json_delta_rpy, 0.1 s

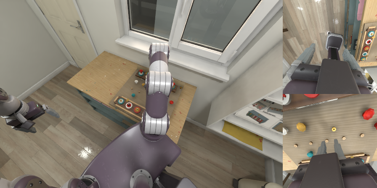R 335 -483 112, 1 1 -100, -95 -31 -1, 29. L 414 176 395, 0 0 -100, 0 -100 0, 94. Base. Head -43 57. Camera -7 -49 885, 40 -37 -84, -68 -73 0

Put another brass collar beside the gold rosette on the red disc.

{"right": {"position": {"x": -3.0, "y": -6.2, "z": -9.9}}}
